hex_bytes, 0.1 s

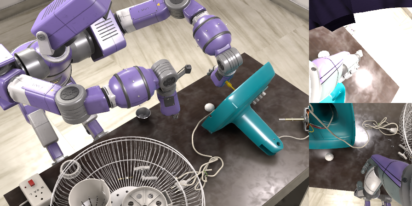R 25 1055 985, -8 69 72, 21 71 -67, 16, tips 17 25 106, 17 68 107, 6 44 74, -10 40 66. L 260 1087 1162, 57 57 60, 68 -73 4, 0, tips 54 -100 78, 23 -46 56, 5 -44 52, -13 -42 47. Camera 1143, -2 73 68, 100 3 0

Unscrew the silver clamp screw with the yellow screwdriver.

800800800800800800D6E8008008008008008008008008008008008007EA7A18019457C57A6FFF800800800800800800800800800800800800
